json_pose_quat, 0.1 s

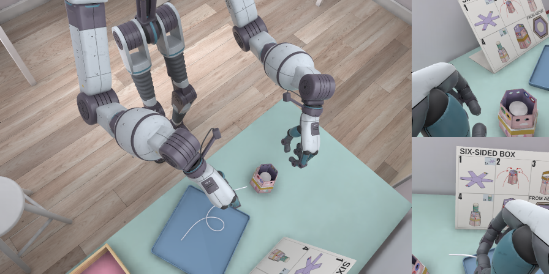R 698 -191 967, 6 43 -90, 98 -20 -3, 0, tips 24 50 134, 29 64 135, 9 56 79. L 704 69 915, -10 -33 -94, -96 27 1, 6, tips 24 -40 133, 26 -77 135, 8 -54 93. Base. Camera 880 -490 1932, -34 32 -88, 60 80 6
{"right": {"position": [0.698, -0.191, 0.967], "rotation": [0.154, -0.758, -0.612, -0.164], "gripper": 0.000, "thumb": [0.024, 0.050, 0.134], "index": [0.029, 0.064, 0.135], "middle": [0.009, 0.056, 0.079]}, "left": {"position": [0.704, 0.069, 0.915], "rotation": [0.141, 0.594, -0.786, 0.101], "gripper": 0.006, "thumb": [0.024, -0.040, 0.133], "index": [0.026, -0.077, 0.135], "middle": [0.008, -0.054, 0.093]}, "base": [0.000, 0.000, 0.000]}

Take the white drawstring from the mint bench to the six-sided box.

{"right": {"position": [0.695, -0.167, 0.920], "rotation": [0.177, -0.750, -0.617, -0.158], "thumb": [0.026, 0.064, 0.125], "index": [0.030, 0.051, 0.127]}, "left": {"gripper": 0.005, "middle": [0.009, -0.054, 0.094]}}
